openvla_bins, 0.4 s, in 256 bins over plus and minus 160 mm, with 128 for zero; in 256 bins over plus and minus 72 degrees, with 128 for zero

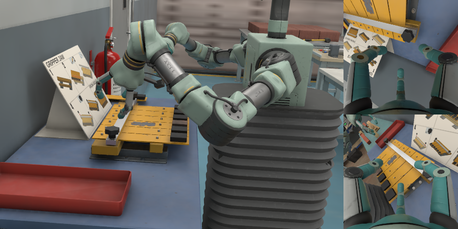R -76 -199 1576, -40 66 -64, -34 54 77, 74, tips 0 -51 147, 37 21 147, -37 21 147. L -159 -41 1142, -39 62 68, 37 78 -51, 75, tips 0 52 147, 37 -21 147, -36 -21 147. Base. Camera 516, 5 -95 -30

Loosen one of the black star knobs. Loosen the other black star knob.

118 134 130 129 163 91 97 128 136 128 125 126 127 131 126 127 126 130 132 103 166 156 98 128 120 128 125 130 127 131 130 127 128 128 128
